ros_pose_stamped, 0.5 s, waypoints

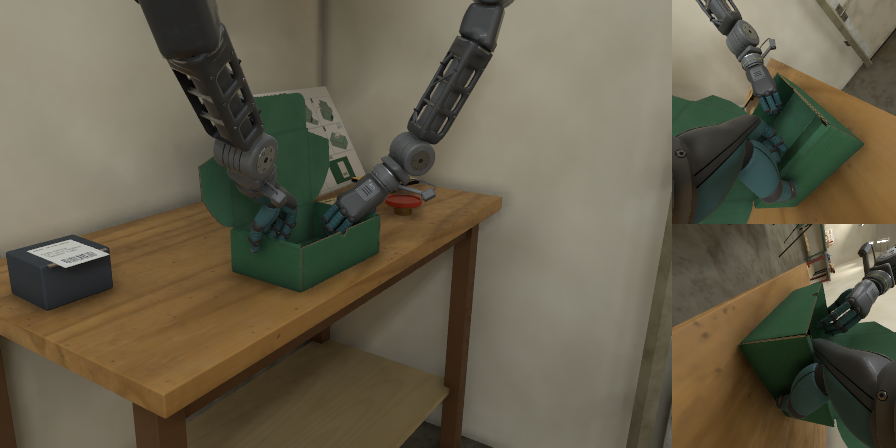R 19 -124 21, 60 -8 -79, 6 100 -6, 4, tips 12 38 123, 20 57 123, 4 57 124, -12 57 121. L 21 101 67, 39 -1 -92, 1 100 -1, 41, tips 15 -23 124, 21 -85 126, 4 -72 125, -12 -77 122. Base. Camera -665 870 419, 55 -78 -30, -82 -57 1
right_pose: {position: {x: 0.0190, y: -0.1239, z: 0.0206}, orientation: {x: 0.018, y: 0.946, z: -0.036, w: 0.320}}
right_gripper: {position: 0.0043}
right_thumb: {thumb_x: 0.0123, thumb_y: 0.0376, thumb_z: 0.1231}
right_index: {index_x: 0.0200, index_y: 0.0566, index_z: 0.1235}
right_middle: {middle_x: 0.0045, middle_y: 0.0571, middle_z: 0.1236}
right_ring: {ring_x: -0.0122, ring_y: 0.0573, ring_z: 0.1208}
left_pose: {position: {x: 0.0209, y: 0.1012, z: 0.0667}, orientation: {x: 0.003, y: 0.980, z: -0.006, w: 0.197}}
left_gripper: {position: 0.0413}
left_thumb: {thumb_x: 0.0149, thumb_y: -0.0226, thumb_z: 0.1241}
left_index: {index_x: 0.0208, index_y: -0.0854, index_z: 0.1263}
left_middle: {middle_x: 0.0039, middle_y: -0.0723, middle_z: 0.1249}
left_ring: {ring_x: -0.0125, ring_y: -0.0770, ring_z: 0.1215}
base: {forward: 0.0000, left: 0.0000, turn_left: 0.000}

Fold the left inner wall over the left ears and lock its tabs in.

right_pose: {position: {x: 0.0187, y: -0.1219, z: 0.0204}, orientation: {x: 0.017, y: 0.946, z: -0.032, w: 0.323}}
right_gripper: {position: 0.0000}
right_thumb: {thumb_x: 0.0165, thumb_y: 0.0619, thumb_z: 0.1119}
right_index: {index_x: 0.0205, index_y: 0.0492, index_z: 0.1200}
right_middle: {middle_x: 0.0048, middle_y: 0.0512, middle_z: 0.1211}
right_ring: {ring_x: -0.0117, ring_y: 0.0555, ring_z: 0.1200}
left_pose: {position: {x: 0.0230, y: 0.1037, z: 0.0542}, orientation: {x: 0.001, y: 0.967, z: -0.001, w: 0.253}}
left_gripper: {position: 0.0193}
left_thumb: {thumb_x: 0.0166, thumb_y: -0.0404, thumb_z: 0.1202}
left_index: {index_x: 0.0207, index_y: -0.0796, index_z: 0.1257}
left_middle: {middle_x: 0.0038, middle_y: -0.0667, middle_z: 0.1235}
left_ring: {ring_x: -0.0125, ring_y: -0.0756, ring_z: 0.1215}
base: {forward: 0.0002, left: 0.0000, turn_left: 0.000}
